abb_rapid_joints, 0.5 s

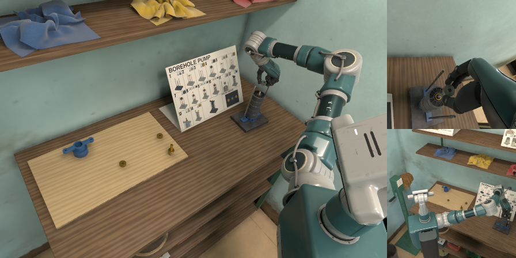R joints 36 121 -59 81 -92 98 -40, 125 -728 242, 3 -15 -99, -99 -15 -1, 20, tips 15 29 124, 24 64 125, 6 64 125, -10 43 56, -22 42 51. Torso joints 767. Base. Camera 340 260 886, 4 -69 -72, -98 -18 12
MoveAbsJ [35.6,120.9,-59.4,81.3,-92.5,98.1,-39.9], vmax, fine, tool0;
g_MoveTo 19.6;
Set_thumb [14.9,29.3,124.2];
Set_index [23.7,63.6,125.2];
Set_middle [5.6,64.2,125.3];
Set_ring [-10.1,43.4,55.8];
Set_little [-21.9,41.7,51.0];
Set_torso [767.4];
Set_base [0.0,0.0,0.0];

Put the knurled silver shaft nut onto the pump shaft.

MoveAbsJ [35.8,120.3,-60.9,81.6,-92.3,96.7,-39.2], vmax, fine, tool0;
g_MoveTo 5.2;
Set_thumb [16.2,40.8,121.4];
Set_index [22.8,58.6,123.6];
Set_middle [5.6,59.3,123.4];
Set_ring [-10.3,43.7,55.6];
Set_little [-21.5,41.6,51.0];
Set_base [0.0,-0.1,0.0];
